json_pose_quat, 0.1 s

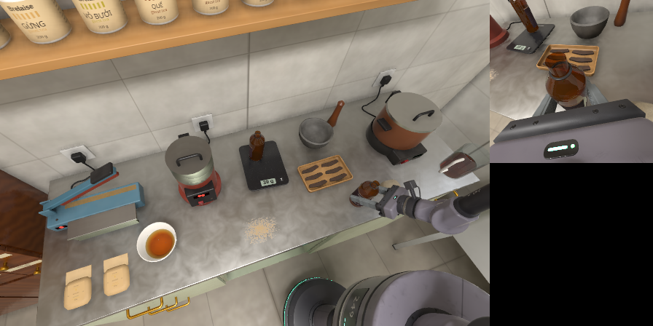R 205 -405 57, 72 -26 -65, -34 -94 0, 58. Camera 439 94 864, 22 -45 -87, -89 -45 0
{"arm": {"position": [0.205, -0.405, 0.057], "rotation": [0.071, 0.894, -0.156, 0.414], "gripper": 0.058}}

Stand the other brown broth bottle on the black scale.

{"arm": {"position": [0.205, -0.404, 0.057], "gripper": 0.054}}
